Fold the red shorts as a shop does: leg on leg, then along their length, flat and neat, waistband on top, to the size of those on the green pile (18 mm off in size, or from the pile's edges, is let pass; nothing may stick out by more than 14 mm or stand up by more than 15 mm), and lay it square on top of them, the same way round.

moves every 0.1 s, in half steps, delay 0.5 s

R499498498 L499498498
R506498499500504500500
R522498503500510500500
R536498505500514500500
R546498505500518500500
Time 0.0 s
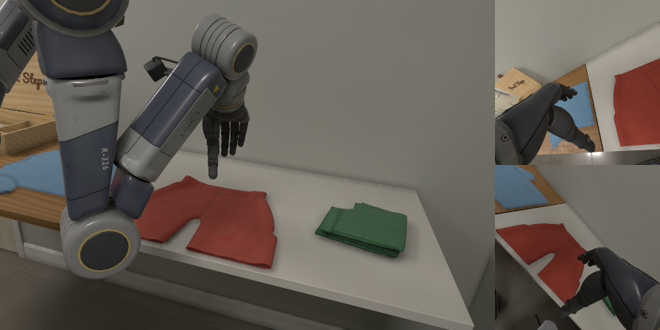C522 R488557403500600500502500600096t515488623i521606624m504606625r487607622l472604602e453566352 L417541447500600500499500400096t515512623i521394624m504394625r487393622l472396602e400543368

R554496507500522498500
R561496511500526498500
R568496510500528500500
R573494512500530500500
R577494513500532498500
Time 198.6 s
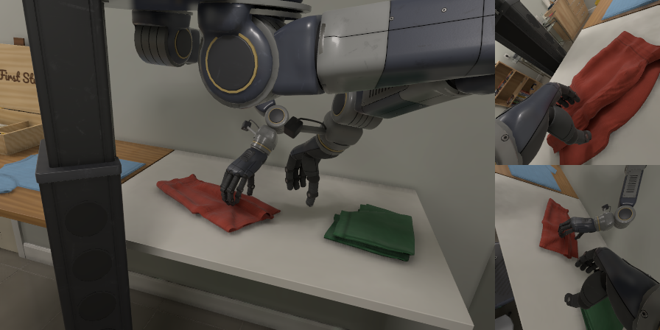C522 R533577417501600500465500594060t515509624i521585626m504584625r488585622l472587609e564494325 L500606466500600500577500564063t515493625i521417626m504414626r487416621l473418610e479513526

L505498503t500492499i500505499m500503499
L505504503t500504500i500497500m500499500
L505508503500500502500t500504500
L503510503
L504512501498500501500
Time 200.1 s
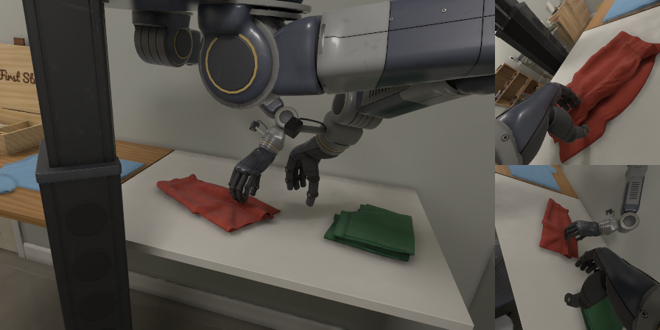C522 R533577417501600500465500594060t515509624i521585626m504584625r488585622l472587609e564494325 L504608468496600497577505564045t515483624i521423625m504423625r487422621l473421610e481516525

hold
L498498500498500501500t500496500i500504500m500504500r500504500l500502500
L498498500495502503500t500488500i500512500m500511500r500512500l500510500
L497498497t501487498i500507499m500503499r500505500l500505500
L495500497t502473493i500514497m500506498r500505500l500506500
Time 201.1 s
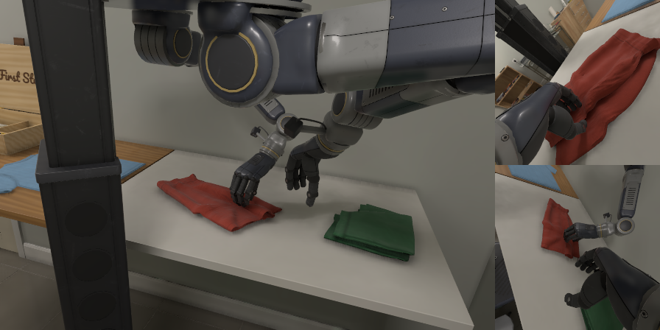C522 R533577417501600500465500594060t515509624i521585626m504584625r488585622l472587609e564494325 L504611467494600494577509563026t516471623i521432625m504430624r487430621l473427610e482519524

L495500497t500502502i500506499r500504500l500504500
Lt499506503i500504500m500500501r500504500
Lt499507503i500502500l500503500
Lt499507503m500500501r500503500
Lt499506503i500499501m500499501
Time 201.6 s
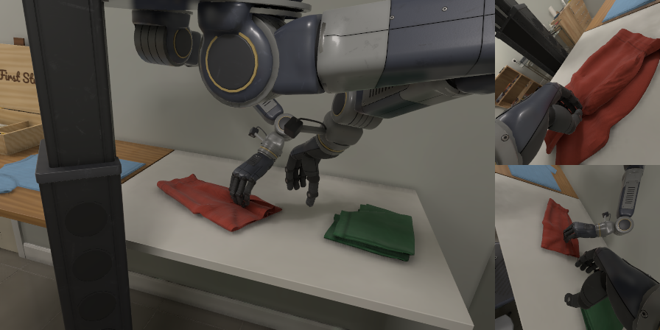C522 R533577417501600500465500594060t515509624i521585626m504584625r488585622l472587609e564494325 L503611466494600494577508563000t517451618i521439624m504440623r487438622l473436610e482519524

Lt500505502i500498501
Ll500501500
Lt500503501r500501500l500502500
hold
hold
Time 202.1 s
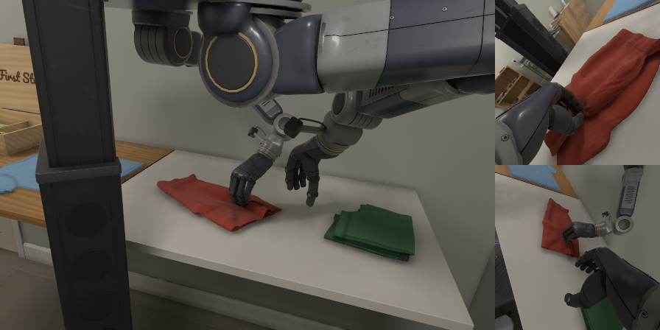C522 R533577417501600500465500594060t515509624i521585626m504584625r488585622l472587609e564494325 L502611466494600494577508563003t515460622i521442624m504440624r487442622l472441610e482519524

Lt500501500
L498498500
L498496500502498500500t500501500
L498492500
L498490500
L498490500
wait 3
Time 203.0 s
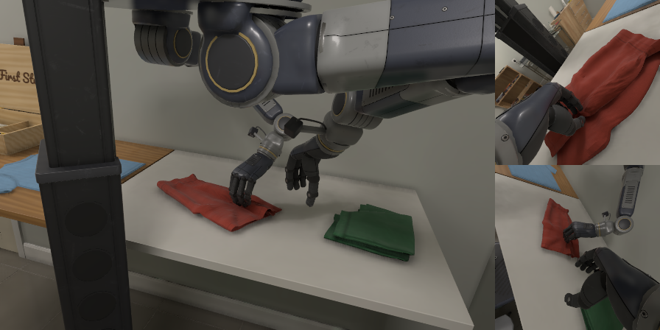C522 R533577417501600500465500594060t515509624i521585626m504584625r488585622l472587609e564494325 L502610466494600495577508563010t515465624i521440625m504439625r487444622l472443610e482519524

Lt501492498i500503499m500502500
Lt502480493i500510497m500505498
Lt504470486i499516494m501509497
Lt504472485i499515493m501508496r500501500
Li499517493r500502500l500501500
Lm500506498
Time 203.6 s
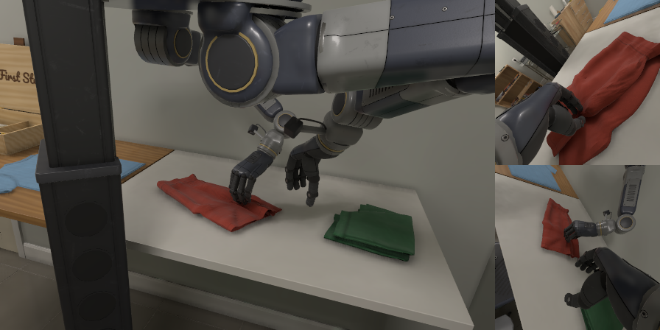C522 R533577417501600500465500594060t515509624i521585626m504584625r488585622l472587609e564494325 L502609466494600495577508564011t515465624i521440625m504439625r487444622l472443610e481518524

Lt504474486i500519493m500507498
Li500520492r500501500l500501500
Lt503474486m500508497r500502500l500502500
Lt503474485i497520491
Lt502474485m500508496r500502500l500502500
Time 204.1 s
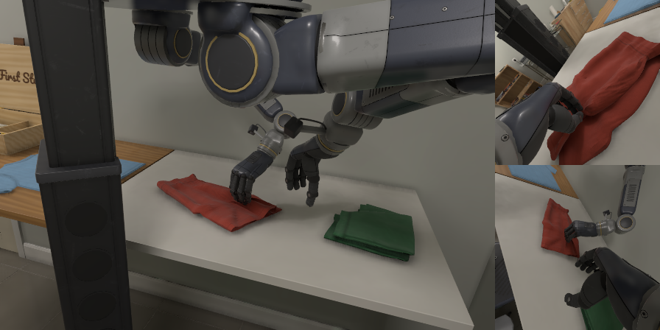C522 R533577417501600500465500594060t515509624i521585626m504584625r488585622l472587609e564494325 L502609466494600495577508564000t516455621i520442625m505444623r487445622l472443610e482518524

hold
hold
hold
hold
L500492500497500503500
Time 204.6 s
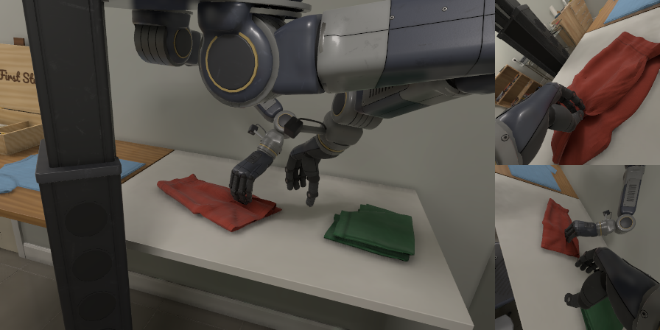C522 R533577417501600500465500594060t515509624i521585626m504584625r488585622l472587609e564494325 L502609466494600495577508564000t518454621i526442625m504445624r487447622l472445610e482518524

L501484502495500505500
L505480503495500505500e506488499
L507480506497500505500e509488498
L507480506497502505500
L508480508495500505500
L512484511494500507500
L513488513494500507500
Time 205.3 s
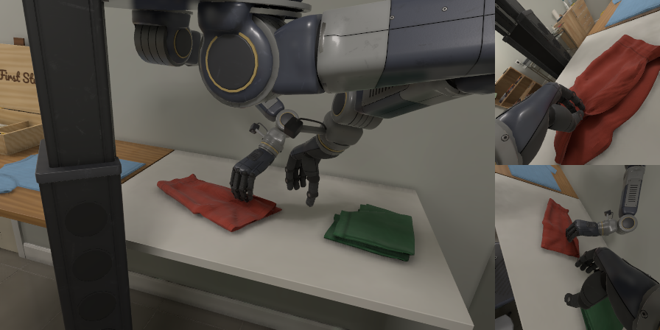C522 R533577417501600500465500594060t515509624i521585626m504584625r488585622l472587609e564494325 L503606466491599492577512563000t518454621i525442625m504445624r487448622l472446610e481518524

L516494512494500507500
L516496512494500507500
L516500512494500507500
L515504514494500507500
L513510513496500507500e519512488
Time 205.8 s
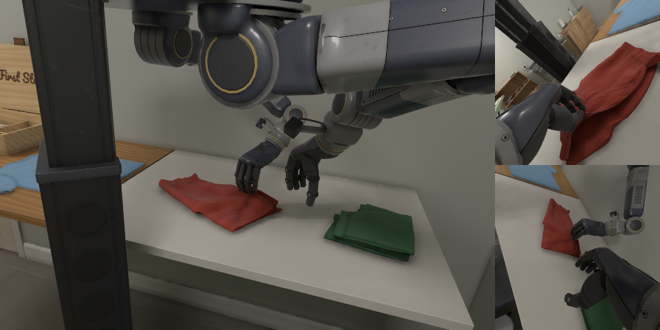C522 R533577417501600500465500594060t515509624i521585626m504584625r488585622l472587609e564494325 L506602469485598488576519562000t518453621i525442625m504445624r487448622l472446610e482516524

L512512511496500507500e522512487
L510514509495500505500
L509514506495500505500
L507512506497500503500
L503512505499500504500
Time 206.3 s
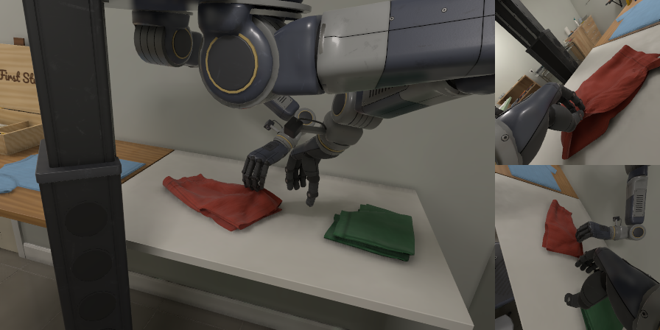C522 R533577417501600500465500594060t515509624i521585626m504584625r488585622l472587609e564494325 L510602472479596482574528561000t518453621i525442625m504445624r487448622l472446610e485519522

hold
hold
hold
hold
L499500498498500500500t501479489i495517493m501504498r500497500l500498500
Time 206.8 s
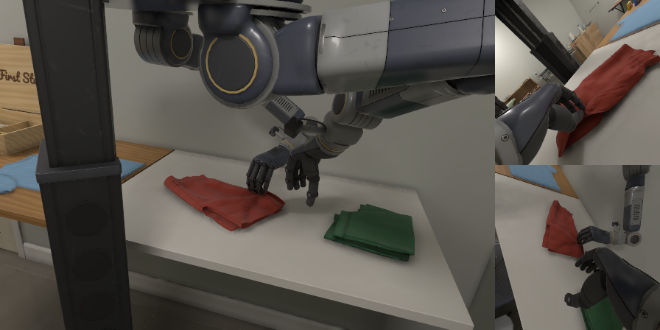C522 R533577417501600500465500594060t515509624i521585626m504584625r488585622l472587609e564494325 L512605474474594479573534560000t518453621i525442625m504445624r487448622l472446610e489524519

L497498497t499501499i496502498m500491501r500491501l499489502
L497496497t498528504i498483501m500479502r500473501l499475501
L496494499t498537503i498475500m500475501r500471500l500472499
L498494500t499534502i498475500m500481500
L501494502t499517500i499487499m500489499r500490498l502489498
L505496505t500505500i499496500m500495500l501496499
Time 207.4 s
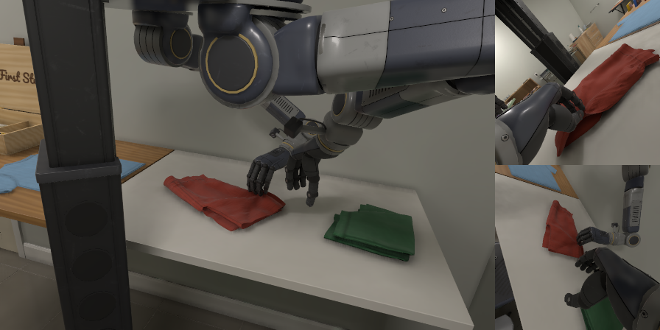C522 R533577417501600500465500594060t515509624i521585626m504584625r488585622l472587609e564494325 L512606474473594478572535559000t517453621i524442625m504445624r487447622l472445610e490525519

L508496508
L512494511
L516492512
L514494512e514492493
L510496511500500498500
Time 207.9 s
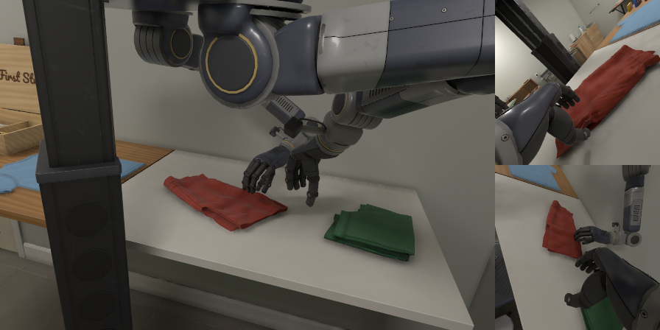C522 R533577417501600500465500594060t515509624i521585626m504584625r488585622l472587609e564494325 L513605475473594478572535559060t515491624i521415625m504417625r487416622l472414609e489524519

L508494510
L510494511
L510494511
L508492510500496498500
L507490512503488497500
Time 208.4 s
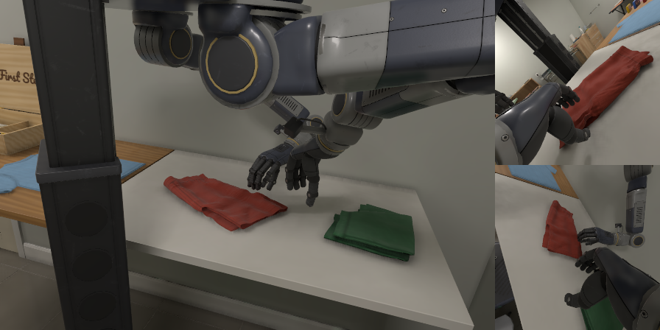C522 R533577417501600500465500594060t515509624i521585626m504584625r488585622l472587609e564494325 L516604478473594478572535559060t515491624i521415626m504416625r487415621l472413609e491524518

L505490514505482495500
L505488514505478495500
L503486515505476495500
L503486515505476495500e469482517
L503486515507476496500e467478517
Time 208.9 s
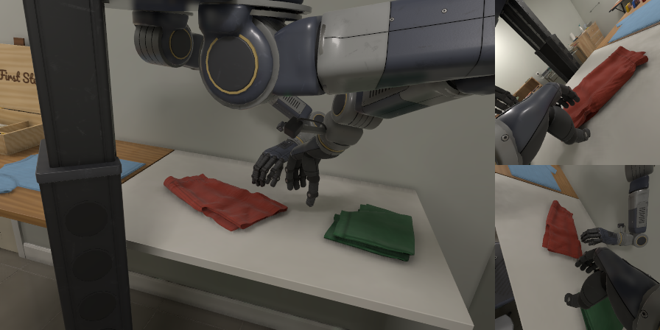C522 R533577417501600500465500594060t515509624i521585626m504584625r488585622l472587609e564494325 L519602481475594478572534561060t515491624i521415626m504416625r487415621l472413609e492523518

L501484515507474496500e469480517
L499482514507474496500
L495482513507474496500
L495482513507474496500
L495482513507474496500
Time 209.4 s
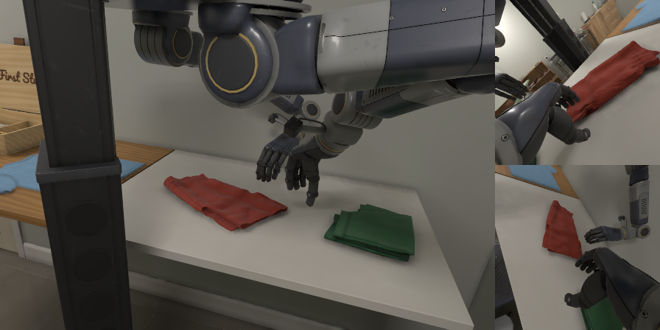C522 R533577417501600500465500594060t515509624i521585626m504584625r488585622l472587609e564494325 L521599485484596478558527577060t515491624i521415626m504416625r487415621l472413609e485519523

L493482513509474496500
L491482510509474498500e463476509
L491482510509474498500e465474508
L489484510507476498500e464476506
L489486510507476498500
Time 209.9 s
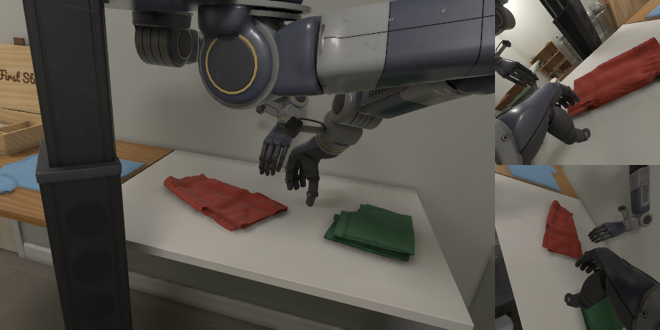C522 R533577417501600500465500594060t515509624i521585626m504584625r488585622l472587609e564494325 L521594489493598483538519590060t515491624i521415626m504416625r487415621l472413609e474514527

L490486508509476498500
L488486507508478500500
L488486507506480499500
L488488505506480499500
L489490503506482499500e476478498
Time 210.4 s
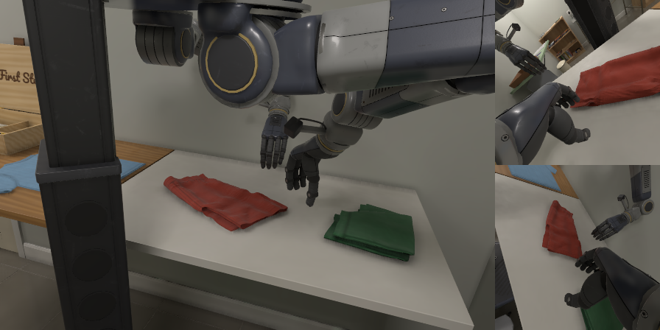C522 R533577417501600500465500594060t515509624i521585626m504584625r488585622l472587609e564494325 L520590492499599489516511598060t515491624i521415626m504416625r487415621l472413609e462508530

L489490503506482499500e480476497
L489492503506484501500
L489492503504486501500
hold
hold
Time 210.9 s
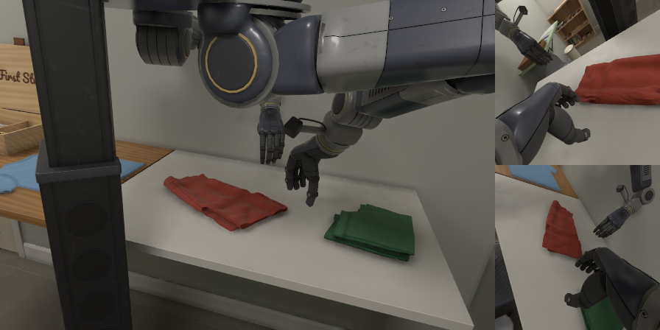C522 R533577417501600500465500594060t515509624i521585626m504584625r488585622l472587609e564494325 L517587495500600496495504600060t515491624i521415626m504416625r487415621l472413609e453502531

hold
L485500501500496500500t500490500i500508500m500508500r500509500l500510500
L472500504498494500500t500488500i500511500m500512500r500512500l500512500
L461498507494492499500t500495500i500511500l500505500
L457500508492490498500t500497500l500503500
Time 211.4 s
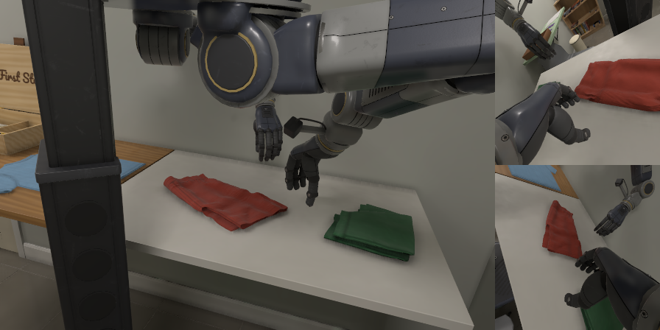C522 R533577417501600500465500594060t515509624i521585626m504584625r488585622l472587609e564494325 L515585496500600500484501599060t515491624i521415626m504416625r487415621l472413609e448498530

L453502507490488498500i500502500m500501500e437526489
L449502508490488498500t501489498i500505499m500502499e428532485
L444504509490488498500t500499500i500501500m500501500e429518481
L442506509488486497500t500500501i500499500e436512476
L442510511486484497500t499503501m500499500e435518472
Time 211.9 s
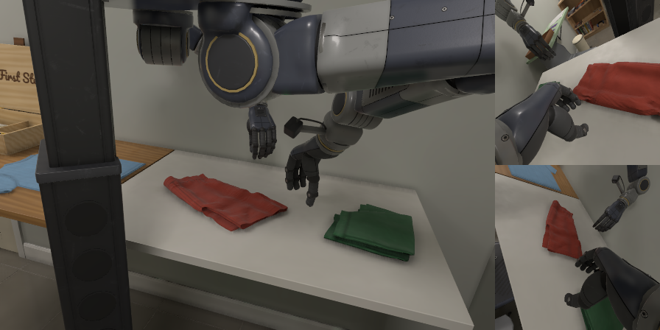C522 R533577417501600500465500594060t515509624i521585626m504584625r488585622l472587609e564494325 L509585497501600497479503598040t515482624i521427626m504427625r487426621l472423609e441498529

L442510511487484495500e434520467
L442514511489484495500e442518467
L444518509487484495500e446520466
L449520508487482493500e453522466
L451522507487482493500e457528465
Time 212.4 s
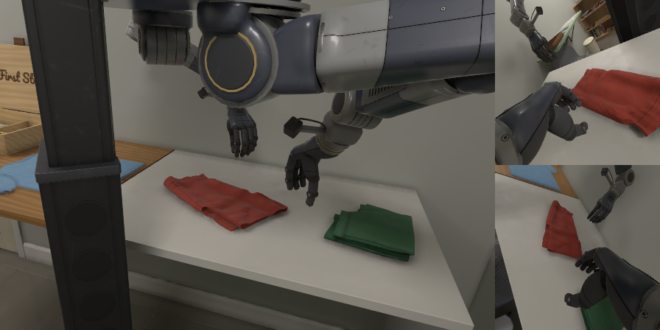C522 R533578417501600500465500594060t515509624i521585626m504584625r488585622l472587609e564494325 L495587500505599487467514593035t515479625i521429625m504428625r487427621l472425609e423503525

L455524506487484493500
L459526507489484493500
L464528506489484493500
L468530503489484493500e482520479
L475530502491486494500e497510495
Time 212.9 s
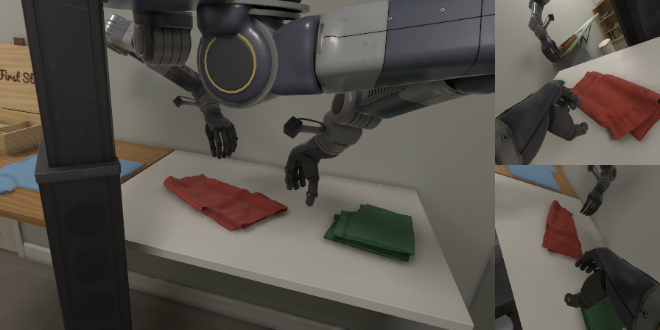C522 R533577417501600500465500594060t515509624i521585626m504584625r488585622l472587609e564494325 L480591502514596476454527584036t515479625i521428625m504427625r487427621l472425609e406509515

L481530504495490497500e503506503
L485528501e505512503
L490528500e504516501
L494526499500500500500e507518504
L495524497
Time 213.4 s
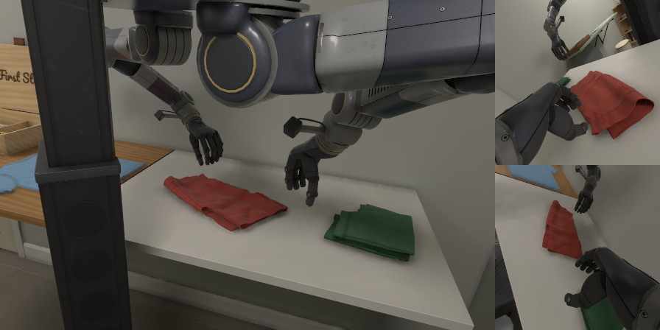C522 R533577417501600500465500594060t515509624i521585626m504584625r488585622l472587609e564494325 L471599504524592469444540573036t515479625i521428625m504427625r487427621l472425609e398517507

L497520497
L498516500
L498508500
hold
hold
